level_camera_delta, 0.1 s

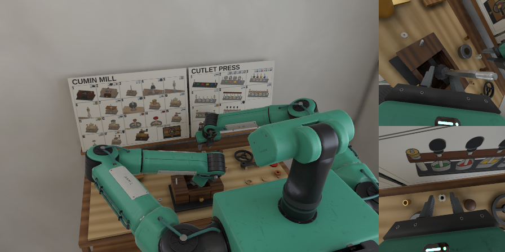R 77 862 1134, -12 91 41, 96 0 28, 40. L 34 824 871, -27 80 53, 55 -32 77, 39. Camera 932, 0 55 84, 100 0 0

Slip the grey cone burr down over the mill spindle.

R500500500 L500499500500500500511
